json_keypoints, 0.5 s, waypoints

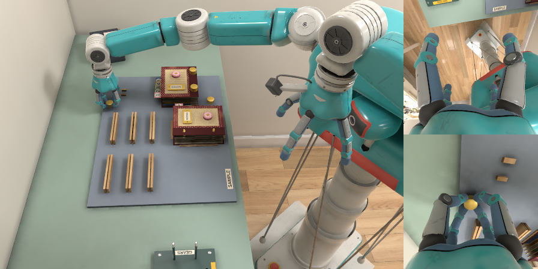R 433 -706 25, 0 0 -100, -27 96 0, 18, tips 0 -15 123, 16 0 123, 0 16 123, -16 0 123. L 352 -36 396, 0 0 -100, 0 -100 0, 126, tips 0 73 123, 73 0 123, 0 -73 123, -73 0 123. Base. Camera 797 151 883, -45 -48 -75, -76 65 3
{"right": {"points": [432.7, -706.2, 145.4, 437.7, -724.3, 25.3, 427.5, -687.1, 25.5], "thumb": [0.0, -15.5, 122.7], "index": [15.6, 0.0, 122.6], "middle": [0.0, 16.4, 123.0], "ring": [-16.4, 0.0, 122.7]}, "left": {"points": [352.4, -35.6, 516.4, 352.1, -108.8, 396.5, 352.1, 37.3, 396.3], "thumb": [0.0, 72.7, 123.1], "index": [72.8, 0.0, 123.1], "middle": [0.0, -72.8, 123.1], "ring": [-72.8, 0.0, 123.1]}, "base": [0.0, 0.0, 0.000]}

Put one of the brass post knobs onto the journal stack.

{"right": {"points": [431.1, -701.0, 167.2, 434.2, -711.8, 47.2, 427.4, -689.3, 47.3], "thumb": [0.0, 0.9, 114.0], "index": [-4.9, 0.0, 109.8], "middle": [0.0, -7.1, 109.4], "ring": [7.5, 0.0, 109.1]}, "left": {"points": [352.2, -35.6, 516.4, 352.0, -108.7, 396.5, 352.0, 37.4, 396.4]}}
